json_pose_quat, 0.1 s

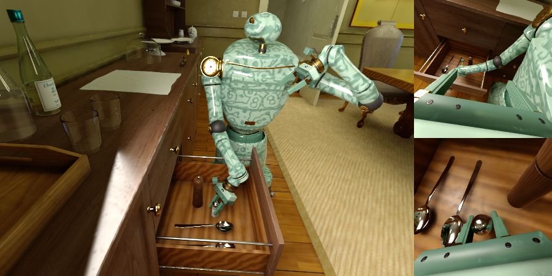R 575 -187 47, 26 -48 -84, -88 -47 0, 37. L 377 84 586, 6 -77 -64, -100 -6 -1, 110. Camera 1293 -224 833, -87 -1 -49, -4 100 4
{"right": {"position": [0.575, -0.187, 0.047], "rotation": [0.145, 0.823, -0.491, 0.246], "gripper": 0.037}, "left": {"position": [0.377, 0.084, 0.586], "rotation": [0.287, 0.658, -0.622, 0.313], "gripper": 0.110}}

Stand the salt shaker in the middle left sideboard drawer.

{"right": {"position": [0.573, -0.187, 0.040], "rotation": [0.141, 0.824, -0.492, 0.244], "gripper": 0.000}, "left": {"position": [0.378, 0.084, 0.585], "rotation": [0.287, 0.658, -0.622, 0.312]}}
